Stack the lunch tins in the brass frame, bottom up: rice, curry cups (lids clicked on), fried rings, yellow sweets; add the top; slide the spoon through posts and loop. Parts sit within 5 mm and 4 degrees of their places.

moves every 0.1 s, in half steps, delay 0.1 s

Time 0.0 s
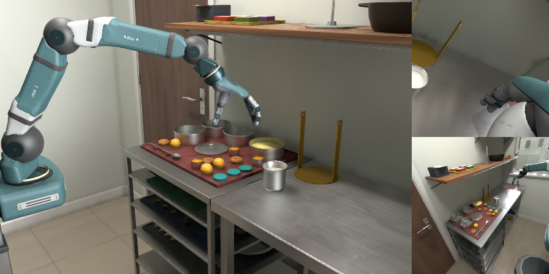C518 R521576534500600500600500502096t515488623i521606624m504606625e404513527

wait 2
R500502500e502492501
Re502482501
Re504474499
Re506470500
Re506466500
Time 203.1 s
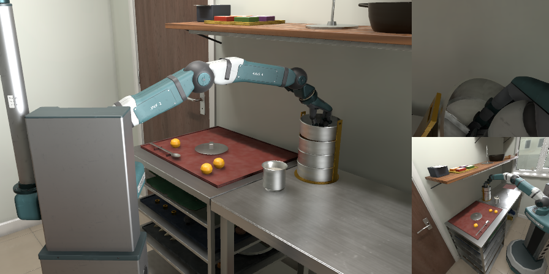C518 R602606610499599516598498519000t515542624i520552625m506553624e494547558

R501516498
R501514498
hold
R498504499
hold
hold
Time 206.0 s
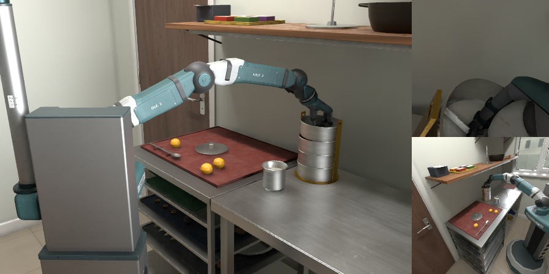C518 R603607610500599514598497522000t516543624i522554625m503553624e494548558

hold
R499504502i497484493
Rt502530485i495486494
hold
R500504500t503529485i497483492
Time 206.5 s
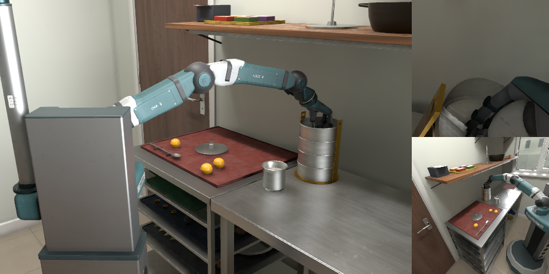C518 R602608610500599514597497522000t515542624i522554625m503553624e494548558

R499504497
R497504495
R501504496i499481491
R504504501
R501504503
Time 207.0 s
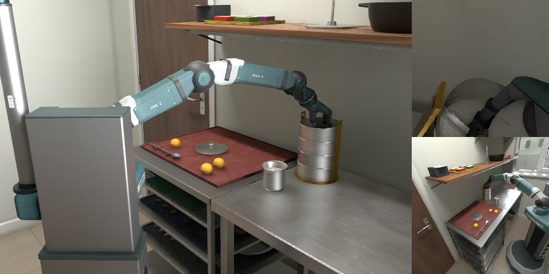C518 R602609609500599514597497522000t515543624i521554625m503553624e494548558

R497504503
R499504504
R503504505499500502500
R501504503
R500504500
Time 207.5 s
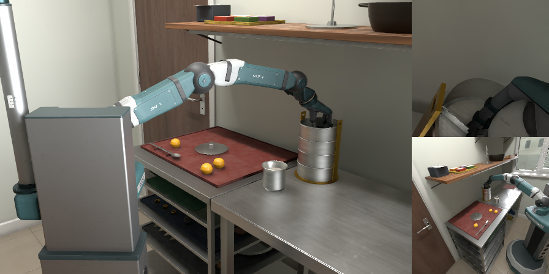C518 R603609610499599514597498522000t515542624i521553625m503553624e494549558

R498504499
hold
hold
R496504501
R494504500
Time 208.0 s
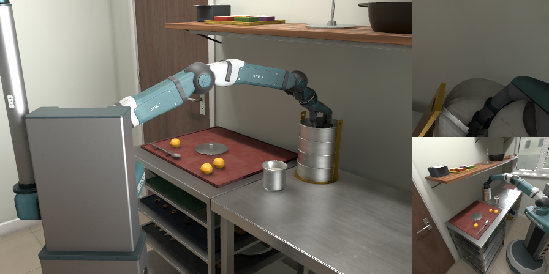C518 R602609609499599514597498522000t515542624i521554625m503553624e494548558

R498504499
R503504499
R501504504
R499504508
R502504507
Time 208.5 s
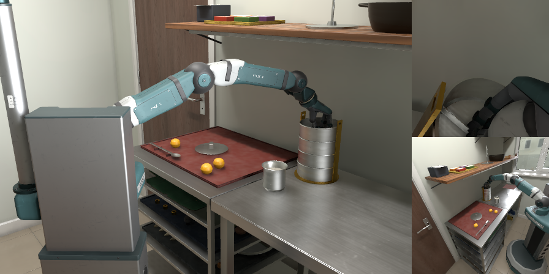C518 R602609609499599514597498522000t515542624i521553625m503553624e494549558

R504504501t502529485
hold
R498504499
hold
hold
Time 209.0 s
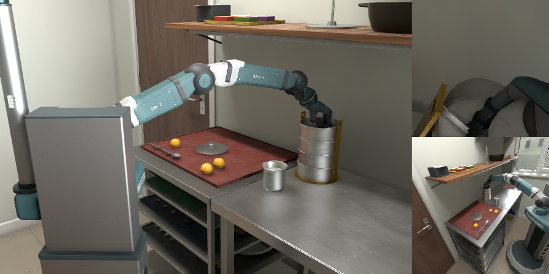C518 R602609609499599514597498522000t515542624i521554625m503553624e494549558

R500504500
hold
R499506502t501522490i499486493m501494498
R499504502t500508497i500495498m501498499
Rt500499500i500501500m500501500
Rt500497500i499503500m499504500
Rt500496500i500505500m499505500
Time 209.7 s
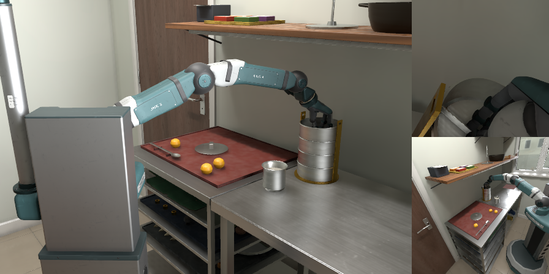C518 R602609609499599514597498522000t515540624i522555625m503554624e494549558

Rt500489500i500510500m500511501
R499500502t500488500i499508500m501512502
R499488502t499488500i499504500m501512502
R499474502t500495500m501509502
R498456499t500501500m501500501
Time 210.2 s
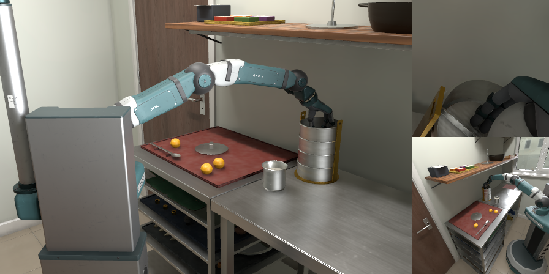C518 R602606610499599513597498522023t515528624i521563625m504569625e494548558

R498444499m500495500
R500444500
R500452500m500496499
R500472500m500498500
hold
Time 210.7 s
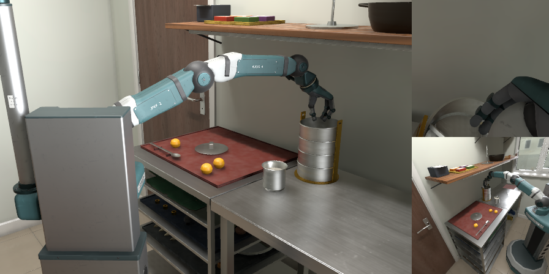C518 R602594610499599514597498522018t515530624i521563625m504563625e494547558

hold
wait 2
Rt500496501i500506502m500497497
Rt499483503i498520503m501486485
Rt500468502i496533501m502480467
Rt500463498i495535497m502485457
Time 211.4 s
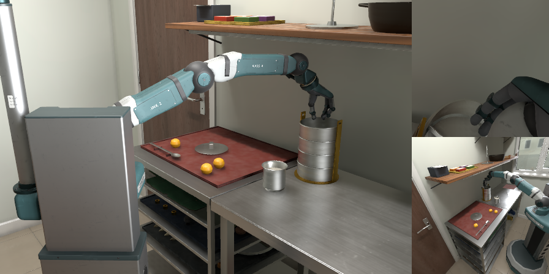C518 R602594610499599514597498522028t515521626i520576628m504554616e494548558

Rt501472496i496524495m501496468
Rm501500482
Rm500500493
hold
R496498501t500505501i500494500m500500498
